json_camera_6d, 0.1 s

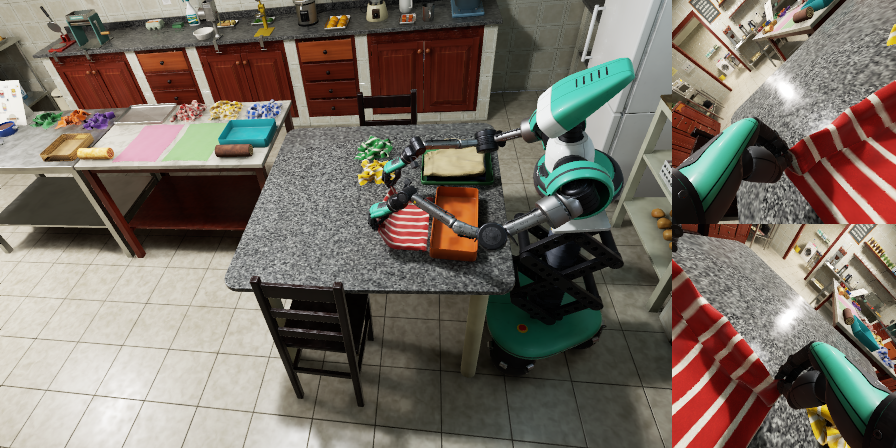R 249 -175 1957, 6 73 68, -100 0 8, 0, tips 14 46 122, 22 56 126, 4 55 125, -13 49 121, -27 51 109. L 175 -1 1758, 5 71 71, 94 20 -27, 0, tips 19 -49 121, 19 -60 126, 4 -52 123, -13 -51 122, -27 -53 109. Base. Camera 2109, -13 -73 -68
{"right": {"position": [0.249, -0.175, 1.957], "rotation": [-0.063, 0.683, -0.728, -0.996, -0.002, 0.085], "gripper": 0.000, "thumb": [0.014, 0.046, 0.122], "index": [0.022, 0.056, 0.126], "middle": [0.004, 0.055, 0.125], "ring": [-0.013, 0.049, 0.121], "little": [-0.027, 0.051, 0.109]}, "left": {"position": [0.175, -0.001, 1.758], "rotation": [0.334, -0.678, 0.655, 0.941, 0.202, -0.270], "gripper": 0.000, "thumb": [0.019, -0.049, 0.121], "index": [0.019, -0.060, 0.126], "middle": [0.004, -0.052, 0.123], "ring": [-0.013, -0.051, 0.122], "little": [-0.027, -0.053, 0.109]}, "base": [0.000, 0.000, 0.000]}

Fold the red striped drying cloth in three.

{"right": {"position": [0.236, -0.166, 1.970], "rotation": [-0.061, 0.687, -0.724, -0.998, -0.023, 0.062], "gripper": 0.000, "thumb": [0.020, 0.075, 0.105], "index": [0.019, 0.035, 0.115], "middle": [0.004, 0.045, 0.120], "ring": [-0.013, 0.049, 0.122], "little": [-0.028, 0.051, 0.109]}, "left": {"position": [0.160, 0.011, 1.773], "rotation": [0.326, -0.677, 0.660, 0.945, 0.223, -0.238], "gripper": 0.000, "thumb": [0.020, -0.076, 0.105], "index": [0.020, -0.035, 0.115], "middle": [0.004, -0.047, 0.121], "ring": [-0.013, -0.052, 0.122], "little": [-0.027, -0.053, 0.109]}, "base": [0.000, 0.000, 0.000]}
